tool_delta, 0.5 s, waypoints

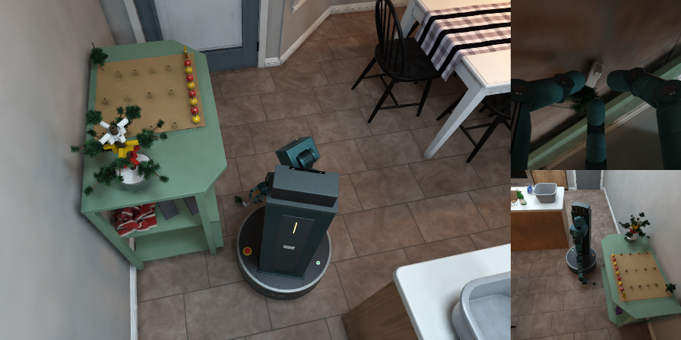R 33 1988 1023, -62 71 -35, -47 -69 -56, 25, tips 0 -21 152, 18 10 152, -18 10 152. Base. Camera 2048, 2 85 53, 100 -2 0

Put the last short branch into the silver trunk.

R501502543502501504500t500500500i500500500m500500500
